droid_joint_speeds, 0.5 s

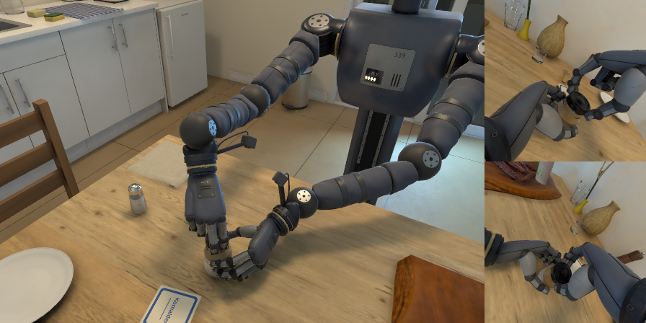R joints 65 13 -26 46 50 -73 -32, 742 -170 100, 1 2 -100, 76 66 2, 42, tips 15 18 124, 23 76 125, 6 74 125, -10 43 56, -22 42 51. L joints 53 -9 -63 41 -27 -25 152, 742 -165 52, 47 -81 -34, -87 -50 0, 54, tips 15 -10 124, 21 -77 126, 4 -80 125, -13 -78 121, -28 -76 109. Torso joints 599. Camera 1125 110 625, -71 -41 -58, -51 86 1

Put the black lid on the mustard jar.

[-0.01, 0.00, 0.00, -0.01, 0.00, 0.02, -0.01, 0.72, 0.000, 0.000, 0.000, 0.000, 0.000, 0.000, 0.000, 0.000, 0.000, 0.000, 0.000, 0.000, 0.000, 0.000, 0.000, 0.02, 0.01, -0.06, -0.01, 0.01, -0.01, 0.06, 0.59, 0.002, -0.012, -0.003, -0.001, 0.005, -0.003, 0.000, 0.003, -0.001, 0.002, 0.000, 0.001, 0.000, 0.000, 0.000, -0.001]
